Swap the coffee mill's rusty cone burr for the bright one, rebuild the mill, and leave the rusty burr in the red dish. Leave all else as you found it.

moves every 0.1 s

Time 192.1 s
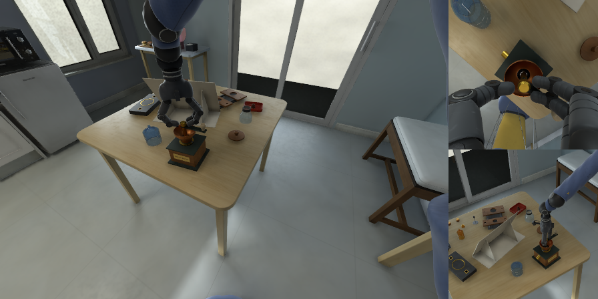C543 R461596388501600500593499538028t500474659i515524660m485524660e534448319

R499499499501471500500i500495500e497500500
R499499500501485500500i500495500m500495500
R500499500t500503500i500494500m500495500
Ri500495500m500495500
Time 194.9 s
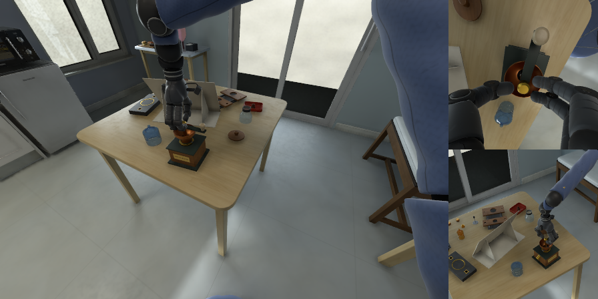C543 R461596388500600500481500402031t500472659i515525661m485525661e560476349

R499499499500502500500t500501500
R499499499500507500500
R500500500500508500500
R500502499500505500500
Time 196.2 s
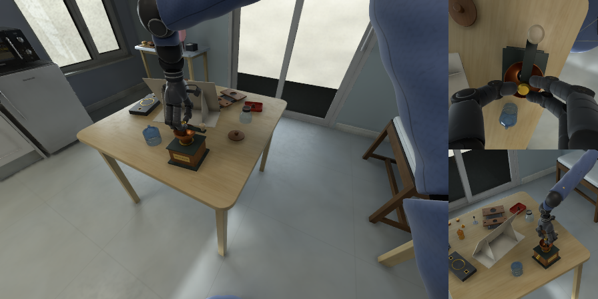C543 R461597388500600499472499404017t500478659i515520661m485516661e561478350

Rt500513493i500488495m500490494
Rt500517490i500484492m500486492
Ri500484492
R499499499500509500500t500516491i500483492m500485492
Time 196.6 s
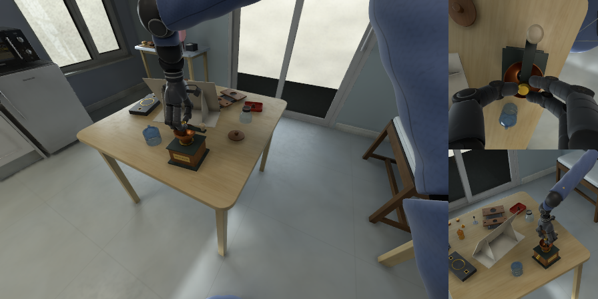C543 R461597388500600499472499404014t500481658i515519660m485516660e561478350

R500499499501529500500e503509506
R500498499501539500500t500515492i500485493m500485492
R500499499501531500500t500512494i500492496m500486493
R499499500501519499500t500513493i500492496m500486492
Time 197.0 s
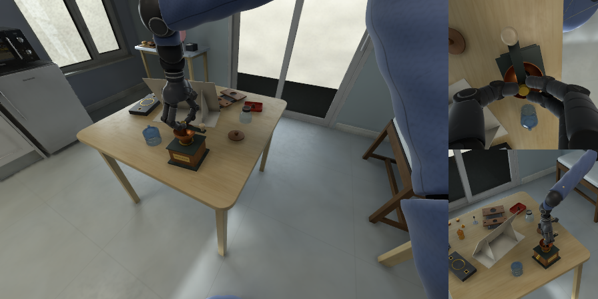C543 R462597388499600499434499425011t500482658i515513659m485517661e564482353

R498499500501509499500t500514492i500491495m500484491
Rt500515491m500483490
hold
R499499500500500500500
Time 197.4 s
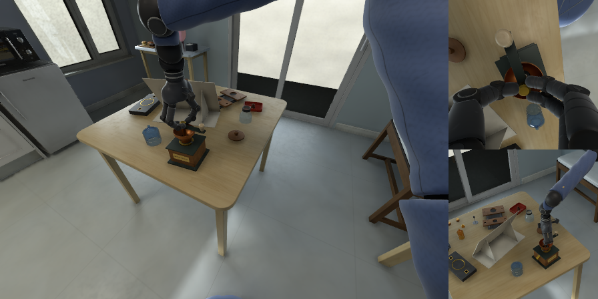C543 R461597388500600499428499430010t500482658i515513659m485516661e563483353

hold
R499499499
Rt500508495i500495497m500490495
Rt500501500i500499500m500499500
Rt500499500i500501500m500501500
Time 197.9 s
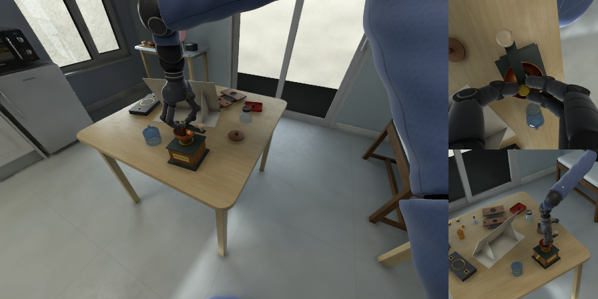C543 R462597388499600499428499430012t500481658i515513659m485517661e563483353

Rt500498500i500503500m500503500
R499499499t500497500i500504500m500503500
Rt500493501i500510500m500507499
Rt500491502i500512501m500508500
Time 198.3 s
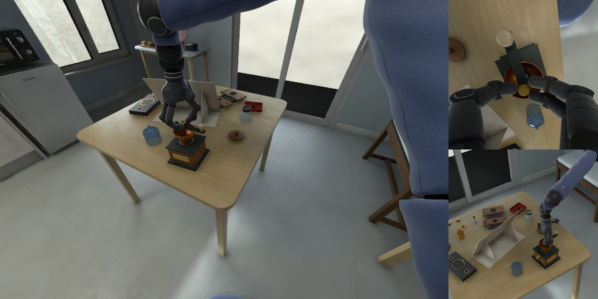C543 R461597388499600499428499430022t500476659i515519659m485522661e563483353

Rt500495500i500509501m500505499
Ri500504501
Rt500501499
R499496499t500495500i500506500m500506500
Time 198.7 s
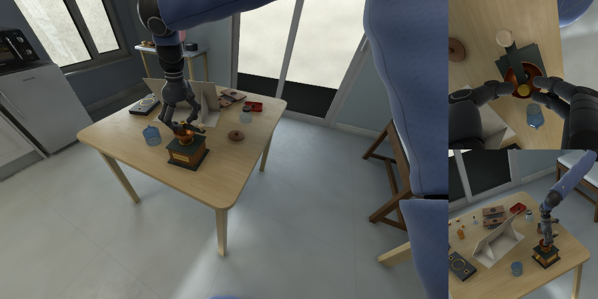C543 R462597388499600499428499430031t500473658i515526660m485526660e563483353

R499489499t500490504i500514508m500514508
R500480498t500486509i500513508m500513508e499489493
R501472497i500510507m500510507
R503467492i500504503m500504503
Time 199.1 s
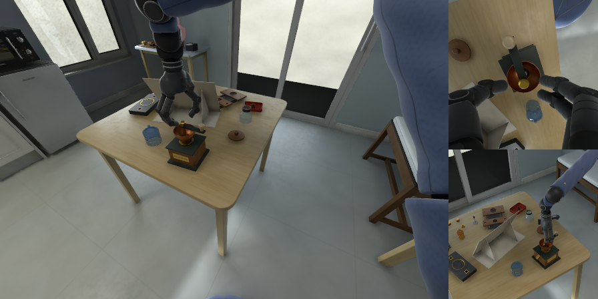C543 R462588388499600499428499431058t500459667i515539668m485539668e564478350

R507465486t500498502e507473481
R510468482t500498502e508467475
R510472480t500500499e510476480
R509480483t500500499e511488488
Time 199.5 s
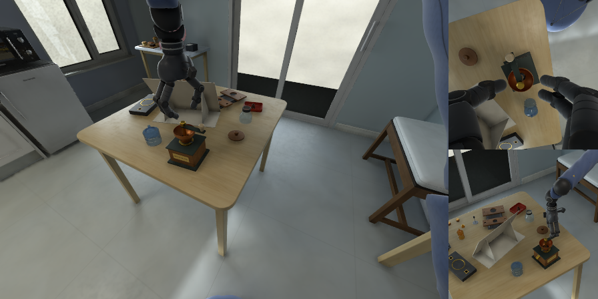C543 R467575380499600500428500431061t500457668i515541669m485541669e568466341

R507486488t500501499
R503491492
hold
hold
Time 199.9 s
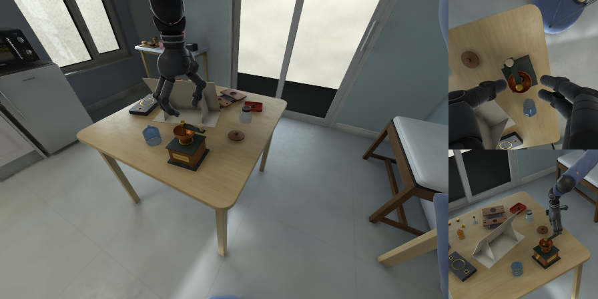C543 R468572378499600500428499431060t500458668i515541669m485541669e571464339

hold
hold
hold
hold
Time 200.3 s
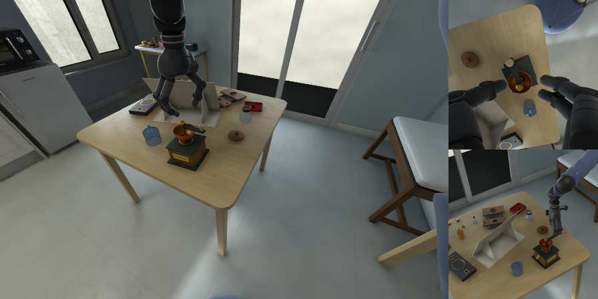C543 R468572378499600499428499431060t500458668i515541669m485541669e571464339

hold
hold
hold
hold
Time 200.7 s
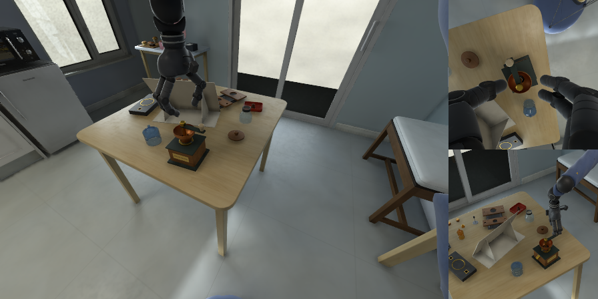C543 R468572378499600499428499431060t500458668i515541669m485541669e571464339

done
